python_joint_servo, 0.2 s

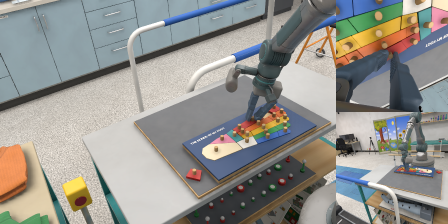R joints 14 18 123 22 35 10, 489 -57 846, 15 18 -97, 63 74 23, 11. Torso joints 54. Base. Camera -133 571 1508, 73 -36 -58, -51 -85 -11
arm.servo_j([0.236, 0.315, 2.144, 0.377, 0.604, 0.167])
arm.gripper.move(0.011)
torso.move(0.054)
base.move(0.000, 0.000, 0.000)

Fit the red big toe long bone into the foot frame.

arm.servo_j([0.235, 0.316, 2.143, 0.377, 0.605, 0.169])
arm.gripper.move(0.017)
